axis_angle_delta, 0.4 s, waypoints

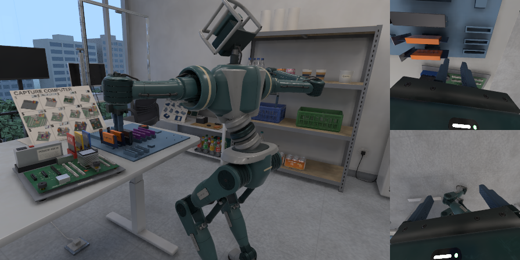R 140 -498 167, 1 1 -100, -91 -42 -1, 110. L 319 431 127, 0 -1 -100, -100 -6 0, 28. Base. Camera -645 826 413, 72 -64 -28, -66 -75 3

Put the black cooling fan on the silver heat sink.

right position: 0.0 0.0 0.0
left position: 10.4 -9.9 -0.8; rotation: -0.02 0.01 -1.00 3.2
base: 0.0 0.0 0.0
